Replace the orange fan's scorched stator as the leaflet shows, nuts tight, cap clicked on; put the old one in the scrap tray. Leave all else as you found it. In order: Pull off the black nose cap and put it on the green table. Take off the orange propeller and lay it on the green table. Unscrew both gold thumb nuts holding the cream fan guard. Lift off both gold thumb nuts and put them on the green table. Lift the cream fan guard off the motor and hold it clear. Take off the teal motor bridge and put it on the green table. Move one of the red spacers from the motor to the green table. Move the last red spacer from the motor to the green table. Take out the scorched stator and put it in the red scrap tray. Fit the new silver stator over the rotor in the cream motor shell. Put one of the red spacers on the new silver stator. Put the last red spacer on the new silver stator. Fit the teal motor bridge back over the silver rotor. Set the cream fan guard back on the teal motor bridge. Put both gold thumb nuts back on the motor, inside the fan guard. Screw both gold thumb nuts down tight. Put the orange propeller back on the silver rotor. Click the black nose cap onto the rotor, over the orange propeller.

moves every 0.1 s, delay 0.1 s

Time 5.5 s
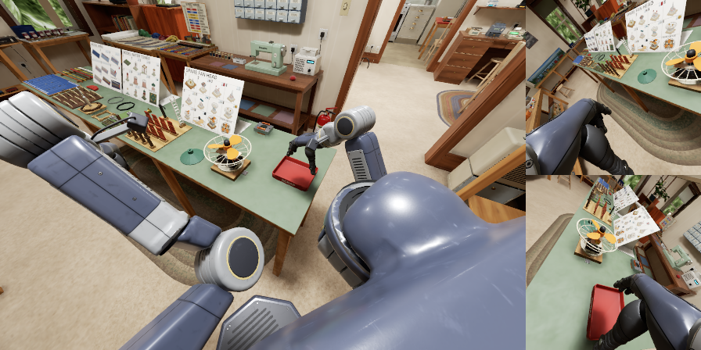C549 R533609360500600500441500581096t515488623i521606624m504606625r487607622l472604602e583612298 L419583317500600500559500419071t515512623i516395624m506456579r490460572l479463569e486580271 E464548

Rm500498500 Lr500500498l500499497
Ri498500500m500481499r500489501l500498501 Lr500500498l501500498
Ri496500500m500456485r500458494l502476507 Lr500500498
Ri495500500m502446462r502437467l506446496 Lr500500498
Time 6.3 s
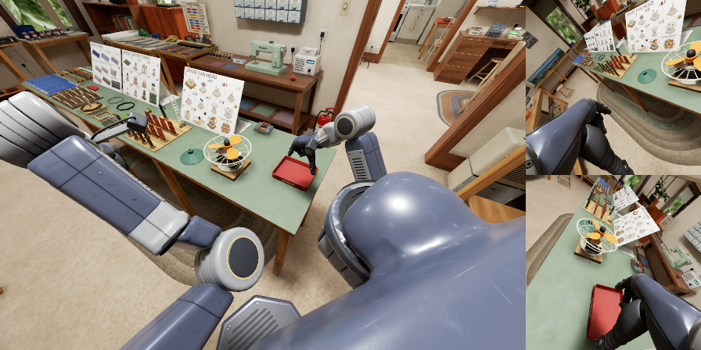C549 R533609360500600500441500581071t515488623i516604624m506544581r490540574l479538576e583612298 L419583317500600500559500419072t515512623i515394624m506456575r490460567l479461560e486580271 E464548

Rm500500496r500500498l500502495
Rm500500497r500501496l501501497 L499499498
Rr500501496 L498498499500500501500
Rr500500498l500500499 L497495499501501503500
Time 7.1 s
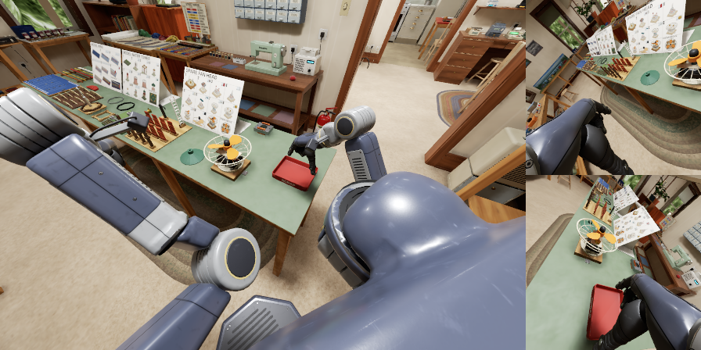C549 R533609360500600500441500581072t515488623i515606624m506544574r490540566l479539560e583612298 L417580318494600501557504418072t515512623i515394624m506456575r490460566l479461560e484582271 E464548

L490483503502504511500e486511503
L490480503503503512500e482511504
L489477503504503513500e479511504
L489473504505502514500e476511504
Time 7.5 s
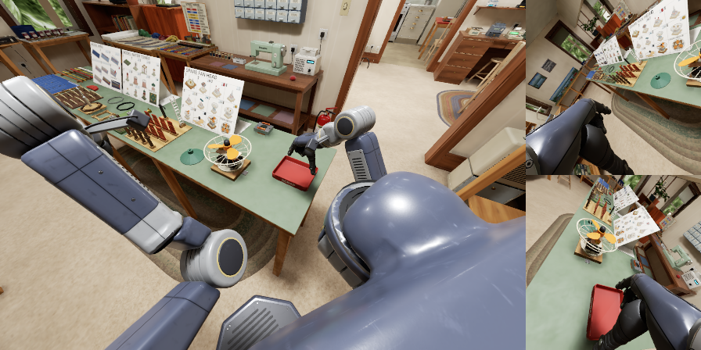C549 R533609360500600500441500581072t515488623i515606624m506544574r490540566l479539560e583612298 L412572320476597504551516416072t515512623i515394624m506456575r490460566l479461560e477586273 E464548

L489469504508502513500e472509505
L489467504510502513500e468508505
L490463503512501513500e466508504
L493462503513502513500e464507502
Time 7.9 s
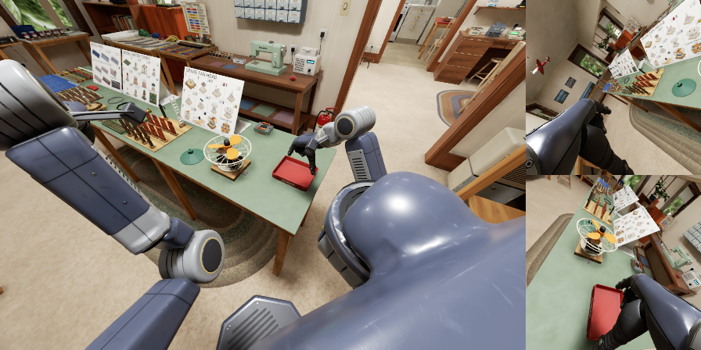C549 R533609360500600500441500581072t515488623i515606624m506544574r490540566l479539560e583612298 L407561322459590513545532416072t515512623i515394624m506456575r490460566l479461560e465590275 E464548

L498463503513504513500e461507500
L502466503512505513500e458507498
L506471504511506513500e456506495
L510479506508507513500e456506492
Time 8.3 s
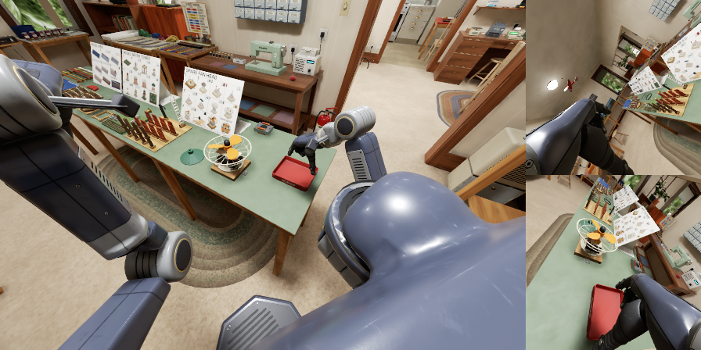C549 R533609360500600500441500581072t515488623i515606624m506544574r490540566l479539560e583612298 L405542325441574533530558424072t515512623i515394624m506456575r490460566l479461560e448593275 E464548

L514487507506509512500e456506489
L517497508503510511500e457505486
L519508508500511511500e458504482
L519520509496512509500e458505478
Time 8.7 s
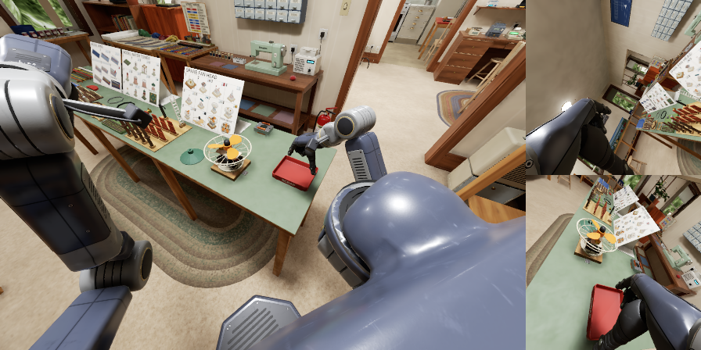C549 R533609360500600500441500581072t515488623i515606624m506544574r490540566l479539560e583612298 L410535329434560545511568427072t515512623i515394624m506456575r490460566l479461560e429595271 E464548

L517531508493512507500e459504475
L513541504491511504500e460504471
L506550499489509499500e461503468
L496552492489507495500e463503464
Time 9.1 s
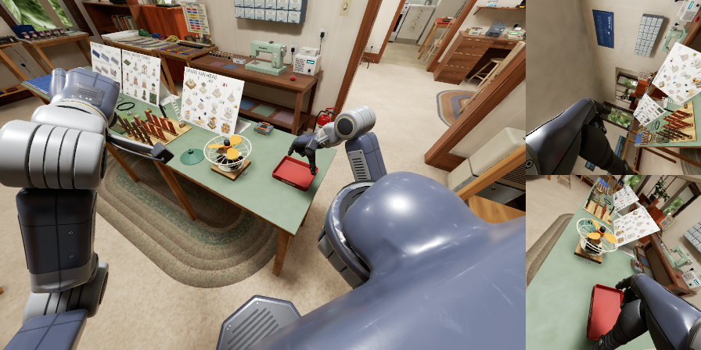C549 R533609360500600500441500581072t515488623i515606624m506544574r490540566l479539560e583612297 L419549334435556552488560421072t515512623i515394624m506456575r490460566l479461560e411597260 E464548

L486548485490503492500e466503461
L479541479492500489500e471501460
R500499498 L476534475493497486500e476501460
L474528473495495485500e480501461
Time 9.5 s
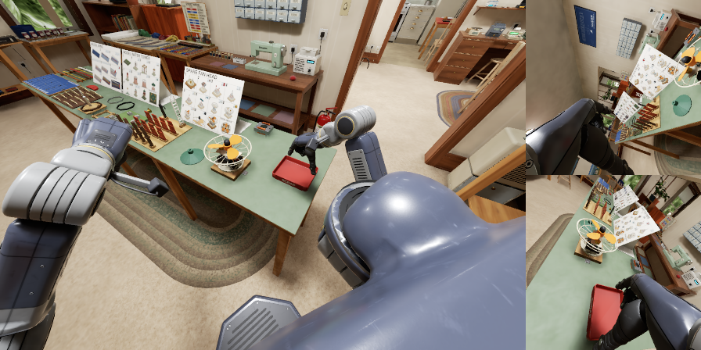C549 R533609360500600500441500581072t515488623i515606624m506544574r490540566l479539560e583612298 L415569330443568547488550414072t515512623i515394624m506456575r490460566l479461560e396598242 E464548

L475523472496494485500e483501461
L477521471497493486500e488501463
L480518471498492486500e490500464
L483517472498493487500e493500466
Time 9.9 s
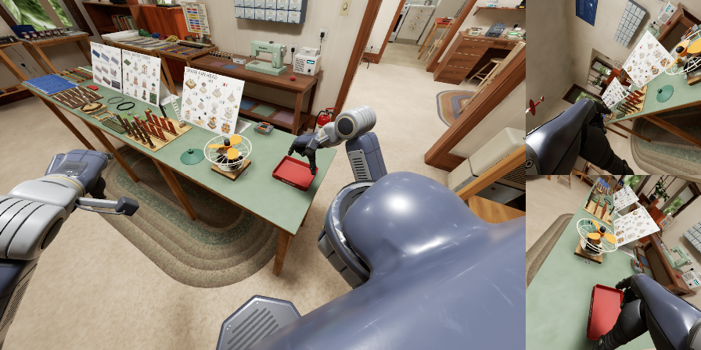C549 R533609360500600500441500581072t515488623i515606624m506544574r490540566l479539560e583612298 L404583316458583537508544411072t515512623i515394624m506456575r490460566l479461560e389600225 E464548

L486515473498493488500e495500468
L489514475498493488500e497500471
L492512477498494489500e499500474
L493511479499495490500e501500476
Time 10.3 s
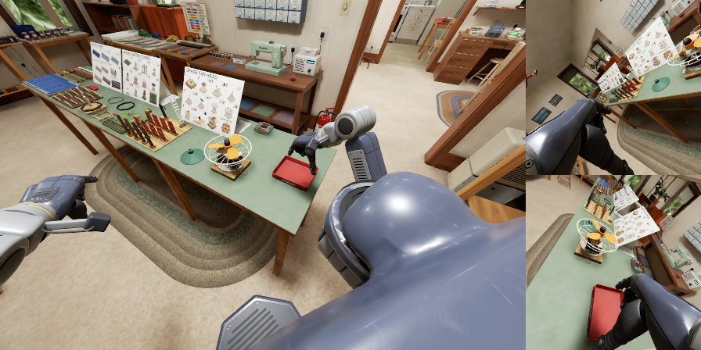C549 R533609360500600500441500581072t515488623i515606624m506544574r490540566l479539560e583612298 L398590305472591532526539412072t515512623i515394624m506456575r490460566l479461560e387600210 E464548

L495509482499495491500e500500479
L496507484499495493500e501500483
L497506487499496494500e501500486
L498505489499497495500e501500489
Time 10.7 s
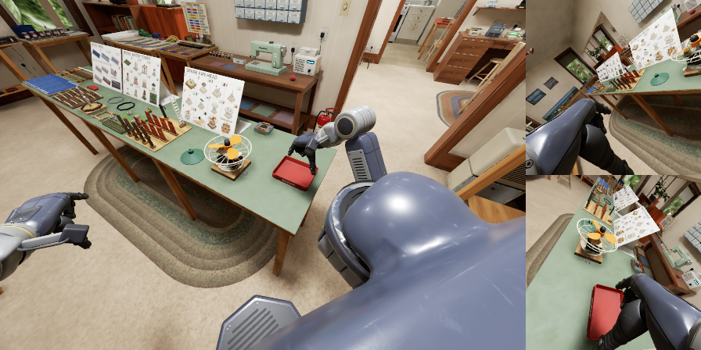C549 R533609360500600500441500581072t515488623i515606624m506544574r490540566l479539560e583612298 L396595297482594529538534414072t515512623i515394624m506456575r490460566l479461560e387600201 E464548

L499503492500498497500e501500492
L500501495
L500500498500500499500
hold
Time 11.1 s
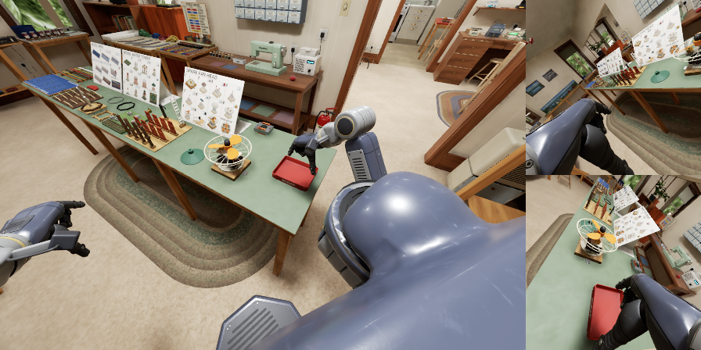C549 R533609360500600500441500581072t515488623i515606624m506544574r490540566l479539560e583612298 L396597293486595528542531415072t515512623i515394624m506456575r490460566l479461560e388601197 E464548

hold
hold
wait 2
L501499498
L501499497
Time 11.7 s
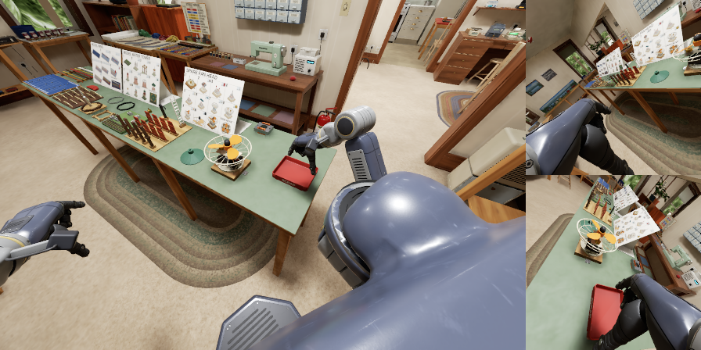C549 R533609360500600500441500581072t515488623i515606624m506544574r490540566l479539560e583612298 L396597293486595528542531415072t515512623i515394624m506456575r490460566l479461560e388600197 E464548

hold
hold
hold
R480496495502498502500t500506502i500494502 Lt500494502i500506502
R461492491505497504500t500512501i500489501 L500500500t500488502i500511502
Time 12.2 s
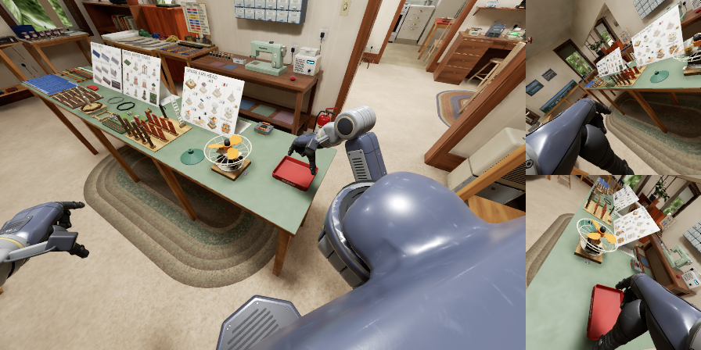C549 R533609360500600500441500581072t515488623i515606624m506544574r490540566l479539560e583612298 L396597293486595528542531415072t515512623i515394624m506456575r490460566l479461560e388601196 E464548

R454490490506497504500t500511501i500488501 L499500500t500489501i500512501
R454490490505496505500t500511500i500489500 Lt500489500i500511500
R455490490505496505500t500510500i500488500e488498517 Lt500491499i500510499
R456490491506496505500t500511500i500488500e488497518 Lt500490500i500511500
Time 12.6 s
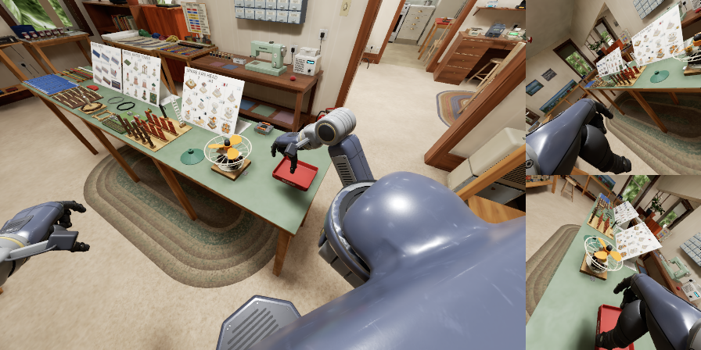C549 R514605357494600507437491577052t515501625i515591625m506544574r490540566l479539560e577614304 L396597293487595528542531415051t515499625i515409626m506456575r490460566l479461560e388601197 E464548

R456491490506496505500t500511500i500490500e485496519 Lt500489500i500511500
R455491490505496505500t500508500i500495500e482497521 Lt500493500i500506500m500500499r500500499l500500499
R455490491505496505500t500503500e479496522 Lt501476496i502523496m500500497r500500497l500499498
R456490491505497505500t500502500e477495521 Lt500498500i500501500m500501500r500500499l500499500
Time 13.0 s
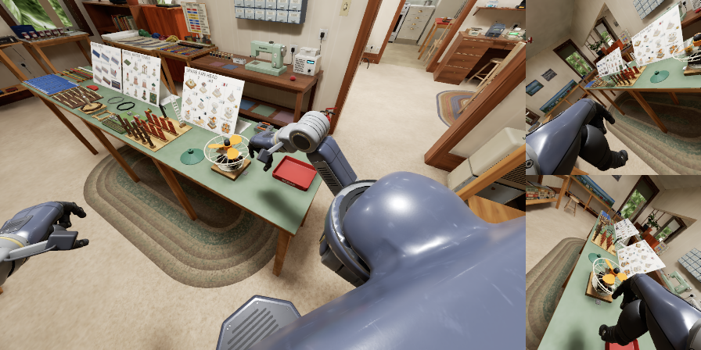C549 R494601353486598514433480572032t515514625i515578626m506544574r490540566l479539560e571612313 L396596293486595528542531415033t515487625i515422625m506456574r490460566l479461560e388600197 E464548

R456491490506497505500t500502499i500495499e476494520 Lt500494499i500505499
R459491490506496504500t501514498i501484497m500500497r500500498l500500498e476495518 Lt499509501i498490501m500500501r500500502l500500501
R475494494503497503500t500501500i500501500m501500500r499500500l501500500e484497511 Li499494501r500500501
Ri499506501m500500501r500500501e495500502
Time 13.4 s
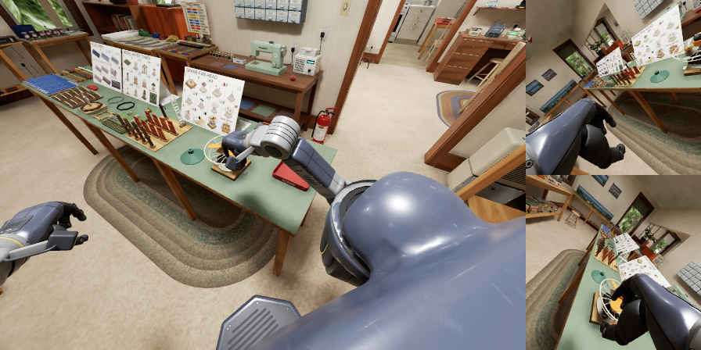C549 R474597350479595521431470566023t515519624i516571624m506544573r490540566l479539559e561609322 L396597293486595528542531415021t515479624i516429625m506457574r490460566l479460559e388600197 E464548

R501500499r500500501l500500501 Li500498500
Rt500497500
hold
hold
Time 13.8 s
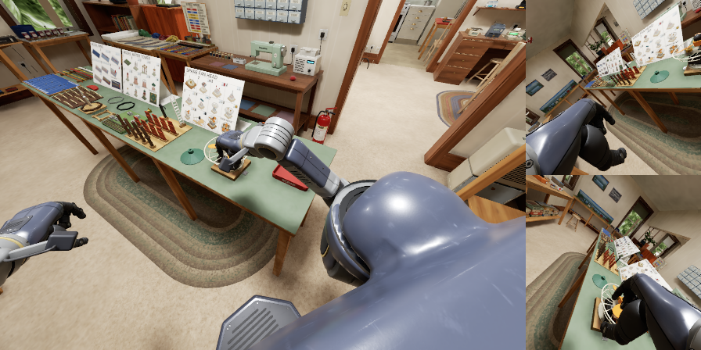C549 R472597349477595521431469565028t515517624i515577625m506544574r490540566l479539560e559609322 L396597293486595528542531415029t515484624i515423625m506457574r490460566l478461559e388600197 E464548

B501501498
B503505492
B506512484
B510518475
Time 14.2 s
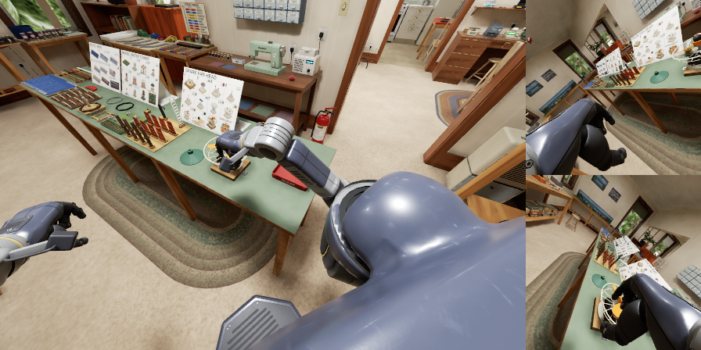C549 R472597349477595521431469565029t515516624i515577625m506544574r490540566l478539560e559609322 L395596293486595528542531415029t515484624i515423625m506457574r490460566l478461559e387600197 E464548

B514523467
B517528460
B520533453
R500499499 B524538445
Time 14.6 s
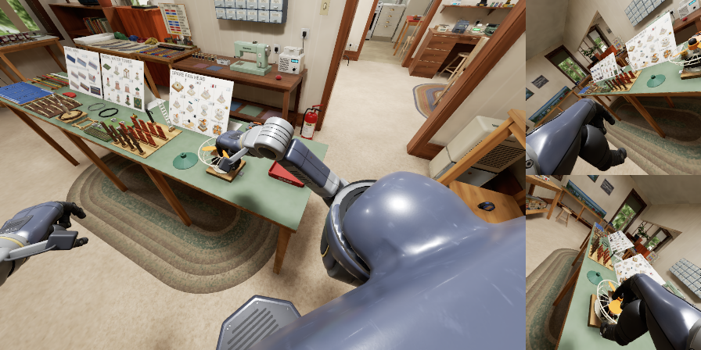C549 R472597349477595521431469565029t515516624i515577625m506544574r490540566l478539560e559609321 L395597293486595528542531415029t515484624i515423625m506457574r490460566l478461559e385600199 E464548

B527542439
B529545434
B531548430
B532550426
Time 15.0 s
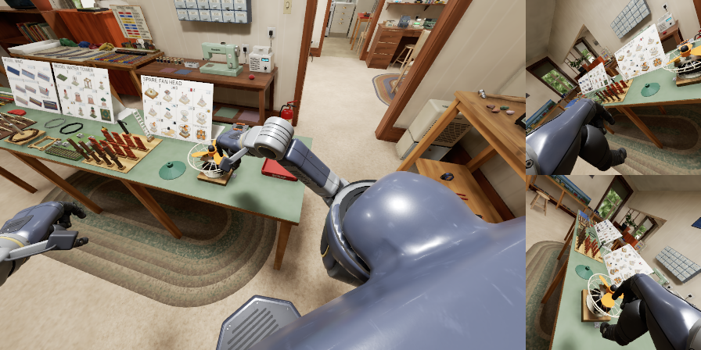C548 R472597350477595521431469565029t515516624i515577625m506544574r490540566l478539560e559609323 L395597293486595528542531415029t515484624i515423625m506457574r490460566l478461559e388600197 E464548

B534552423
B535553421
B536554420
B536555419
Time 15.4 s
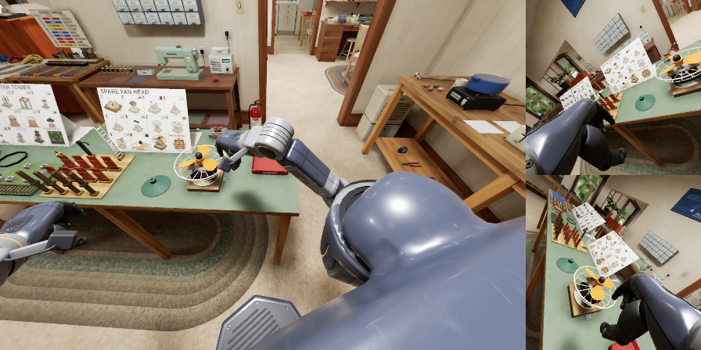C548 R472596350477595521431469565029t515516624i515577625m506544574r490540566l478539560e559609321 L395597293486595528542531415029t515484624i515423625m506457574r490460566l478461559e383600200 E464548

B536554420
B535553422
B533551425
B531549428
